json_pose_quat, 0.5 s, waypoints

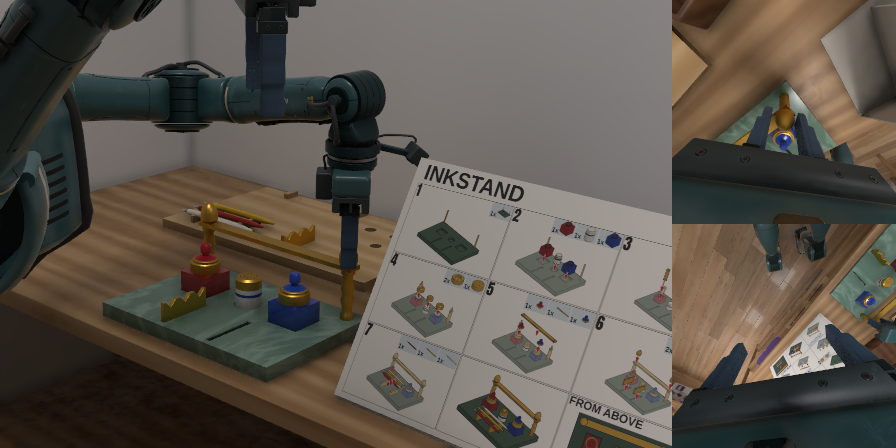R 332 -117 401, 0 0 -100, 0 100 0, 110. L 484 215 113, 0 0 -100, -19 -98 0, 33. Base. Camera 213 -1132 613, 17 93 -32, 98 -17 3
{"right": {"position": [0.332, -0.117, 0.401], "rotation": [0.000, 0.000, -1.000, 0.000], "gripper": 0.110}, "left": {"position": [0.484, 0.215, 0.113], "rotation": [0.001, 0.995, -0.097, -0.001], "gripper": 0.033}, "base": [0.000, 0.000, 0.000]}

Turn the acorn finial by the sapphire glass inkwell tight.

{"left": {"position": [0.484, 0.214, 0.113], "rotation": [0.000, 0.894, 0.449, -0.001]}}
